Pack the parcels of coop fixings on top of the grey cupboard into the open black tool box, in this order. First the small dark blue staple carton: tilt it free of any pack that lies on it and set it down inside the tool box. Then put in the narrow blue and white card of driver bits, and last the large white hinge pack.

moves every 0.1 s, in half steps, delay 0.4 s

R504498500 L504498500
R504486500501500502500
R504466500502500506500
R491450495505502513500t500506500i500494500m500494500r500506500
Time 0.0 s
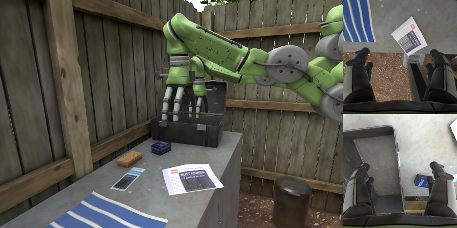C513 R533558505500600500454500411126t518426647i518574647m482574647r482426647e607510485 L505535412500600500546500589126t518574647i518426647m482426647r482574647e576498393

R475446486507504519500t500512500i500489500m500489500r500511500
R454462477511506523500t500511500i500489500m500489500r500511500
R434484470513510527500t500505500i500499500m500499500r500501500
R422502466516512528500t500506501i500488502m500488502r500512502
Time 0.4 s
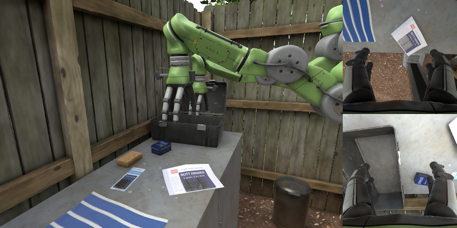C513 R533555505498600501454500411126t518426647i518574647m482574647r482426647e608509485 L506535412500600500546500589126t518574647i518426647m482426647r482574647e576498393

R420506465516512528500t500496500i500498500m500498500r500502500
R420506465516512530500t500500499i500498499m500498499r500502499
R421504464516512530500t500500499i500500499m500500499r500500499
R424504466516512530500t500516501i500478501m500478501r500522501
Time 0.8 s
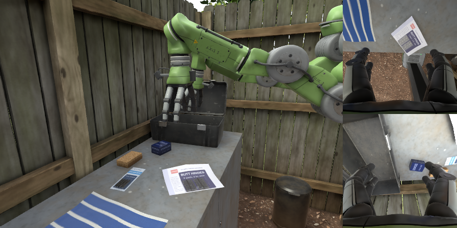C513 R521547500481598510449499414109t518438647i518564647m482564647r482436647e606511481 L506535412500600500546500589126t518574647i518426647m482426647r482574647e576498393

R427504469514510531500t500502500i500500499m500500499r500500499 L504498500
R438506473512508525500
R455504479510506520500
R474502489507504512500
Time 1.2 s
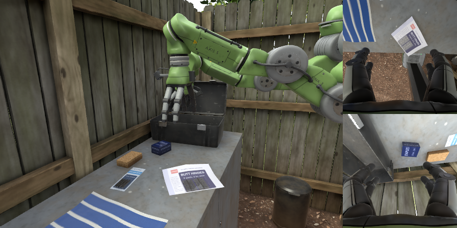C513 R503549493464590524442499419102t518440647i518558647m482558647r482442647e600515474 L505535412500600500546500589126t518574647i518426647m482426647r482574647e576498393

hold
Ri500501500m500501500r500499500
R505498502
hold
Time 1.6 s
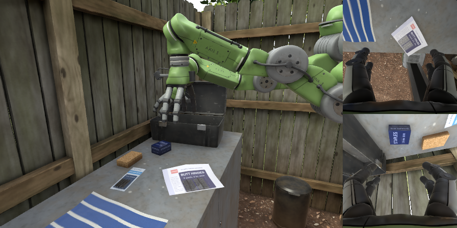C513 R490550488453582534438496422101t518441647i518558646m482558646r482442646e596515468 L505535411500600500546500589126t518574647i518426647m482426647r482574647e576498393

hold
hold
R507498502
hold
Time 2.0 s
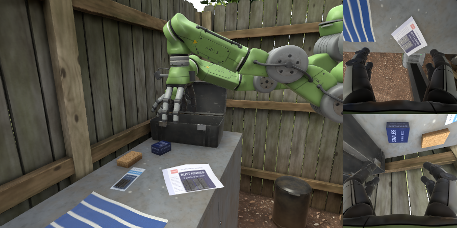C513 R490550488452581534438496422102t518441647i518559646m482559646r482441646e596515467 L506535412500600500546500589126t518574647i518426647m482426647r482574647e576498393

hold
hold
hold
R503502501 L503502501
R503512501e499506503 L503512501e494514502
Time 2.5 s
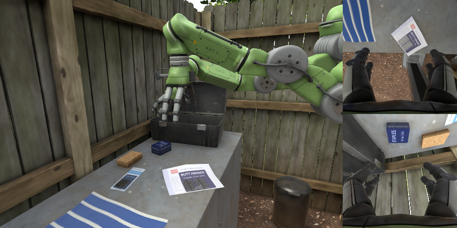C513 R490550488452581534438496422102t518441647i518559646m482559646r482441646e596516467 L505535411500600500546500589126t518574647i518426647m482426647r482574647e576498393

R504524500e499518503 L504524500e496528501
R505538502e501530502 L504538500e496540501
R503540501e499534503 L503540501e496540501
R503538501e498536501 L503536501e496538501
R504534500e498536501 L504534500e496538501
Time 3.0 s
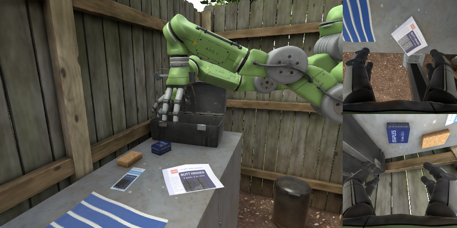C513 R490551488452581534438496422102t518441647i518559646m482559646r482441646e596516467 L505536412500600500546500589126t518574647i518426647m482426647r482574647e576499393

R504532500e498534501 L504534500e496538501
R504534500e498534501 L504536500e496538501
R504536500e498534501 L503534501e496538501
R503536501e498534501 L503534501e496538501
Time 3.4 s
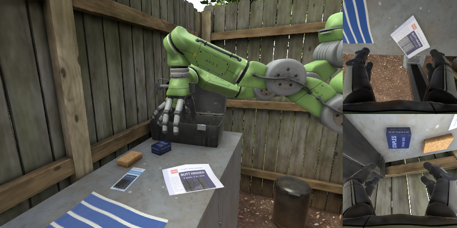C513 R490559488452581534438496422102t518441647i518559646m482559646r482441646e596524467 L505545412500600500546500589126t518574647i518426647m482426647r482574647e576508393

R503534501e496534501 L503532501e496536501
R503536501e498536501 L504536500e496538501
R504534500e498534501 L504534500e496538501
R504532500e498532501 L504532500e496536501
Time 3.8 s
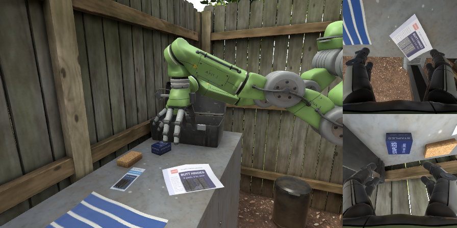C513 R490567488452581534438496422102t518441647i518559646m482559646r482441646e596532467 L506553411500600500546500589126t518574647i518426647m482426647r482574647e576516393

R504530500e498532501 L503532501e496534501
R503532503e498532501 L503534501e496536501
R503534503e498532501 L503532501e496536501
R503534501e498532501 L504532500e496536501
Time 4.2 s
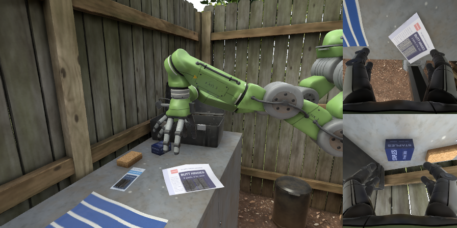C513 R490575488452581534438496422102t518441647i518559646m482559646r482441646e596540467 L506561411500600500546500589126t518574647i518426647m482426647r482574647e576524393

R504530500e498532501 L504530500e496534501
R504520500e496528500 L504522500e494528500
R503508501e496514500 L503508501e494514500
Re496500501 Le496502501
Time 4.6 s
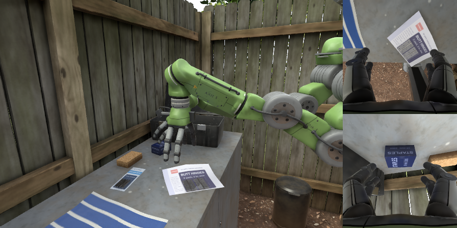C513 R490582489452581534438496422102t518441647i518559646m482559646r482441646e596547467 L505568412500600500546500589126t518574647i518426647m482426647r482574647e576531393

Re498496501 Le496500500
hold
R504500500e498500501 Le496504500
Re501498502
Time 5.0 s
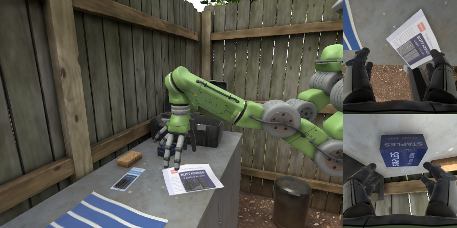C513 R490587488452581534438496422102t518441647i518559646m482559646r482441646e596553467 L505573412500600500546500589126t518574647i518426647m482426647r482574647e576536393

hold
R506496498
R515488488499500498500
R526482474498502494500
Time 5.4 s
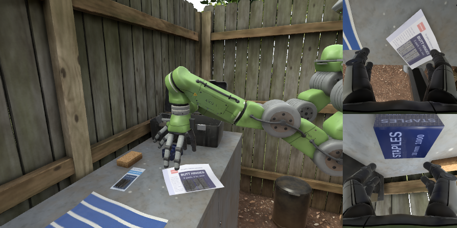C513 R490587488452581534438496422102t518441647i518559646m482559646r482441646e596553467 L506573412500600500546500589126t518574647i518426647m482426647r482574647e576536393

R545488452496502489500
R556498435495504487500
R551508443496504489500
R535514463498502490500
R517512483
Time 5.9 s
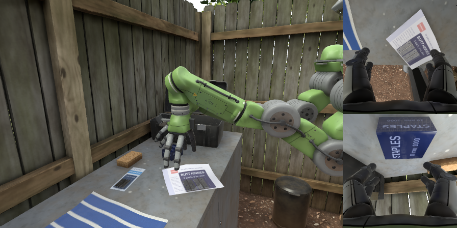C513 R493585486454582534437497422102t518441647i518559646m482559646r482441646e597553466 L505573412500600500546500589126t518574647i518426647m482426647r482574647e576536393

hold
hold
hold
R498512507
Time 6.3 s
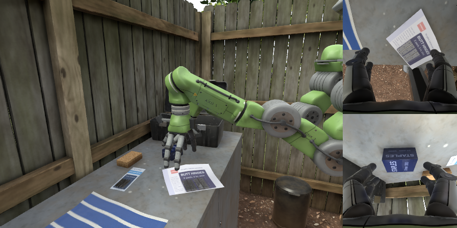C513 R501586475460586532436499423102t518441647i518559646m482559646r482441646e600555461 L506573411500600500546500589126t518574647i518426647m482426647r482574647e576536393

R492526512
R489536515
R486536514
R488532513
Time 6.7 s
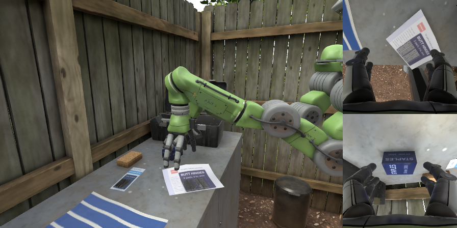C513 R502587474462586532436500424102t518441647i518559646m482559646r482441646e600555461 L505573412500600500546500589126t518574647i518426647m482426647r482574647e576536393

R491524510
R498512505
hold
R504500500
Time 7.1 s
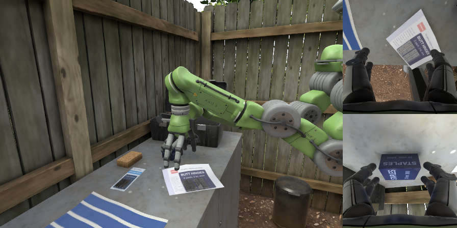C513 R499594477462587533435500424102t518441647i518559646m482559646r482441646e599556462 L505573412500600500546500589126t518574647i518426647m482426647r482574647e576536393

hold
Rt500503500i500496500m500496500r500504500
Rt500509500i500491500m500491500r500509500
Rt500512500i500487500m500487500r500513500
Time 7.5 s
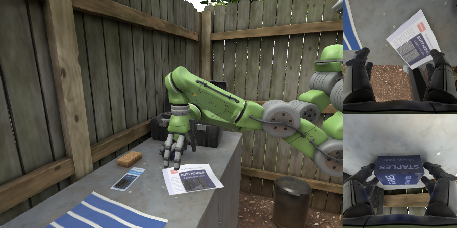C513 R498598478462586533436500424102t518441647i518559646m482559646r482441646e598556463 L505573412500600500546500589126t518574647i518426647m482426647r482574647e576536393

Ri500487500m500487500r500513500
Rt500505500i500487500m500487500r500513500
R503498501t500498500i500491500m500491500r500509500
Rt500511500i500474497m500474497r500527497
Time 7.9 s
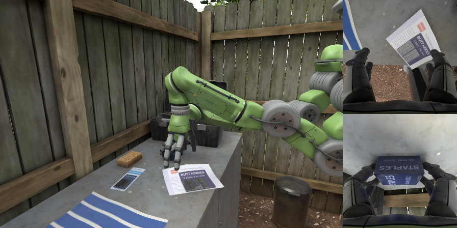C513 R498598478462586532436500424095t518444647i518555646m482555646r482445646e598557463 L505573412500600500546500589126t518574647i518426647m482426647r482574647e576536393

Rt500525497i500459491m500459491r500543491
Rt500529496i500455489m500455489r500549488
Ri500456489
hold
hold
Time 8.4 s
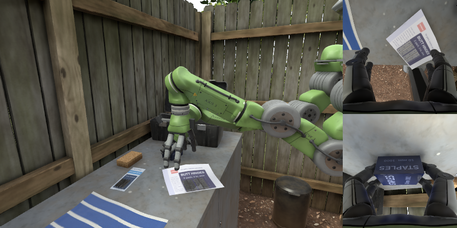C513 R498598478462586532436500424081t518450647i518547646m482547646r482451646e598556463 L505573412500600500546500589126t518574647i518426647m482426647r482574647e576536393

R503474501
R503446503
R503416514498498501500
R502402527500496500500
R500398543500492500500
R499404556500490500500
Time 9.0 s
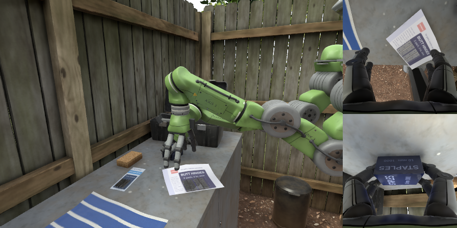C513 R498597478462587532436500423078t518451647i518546646m482546646r482451646e598556463 L505573412500600500546500589126t518574647i518426647m482426647r482574647e576536393

R496412572500488500500
R498424582500488500500
R503444594499488498500
R506460603500488500500
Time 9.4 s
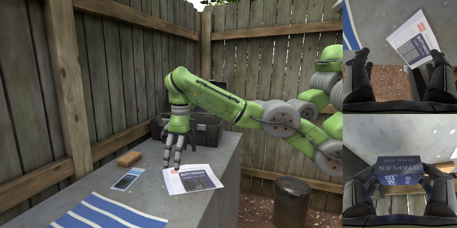C513 R497578483460587531438500421078t518451647i518546646m482546646r482452646e596548466 L506573412500600500546500589126t518574647i518426647m482426647r482574647e576536393

R509478608500488500500
R509490610500488500500
R509496610501488502500
R512498611501490502500
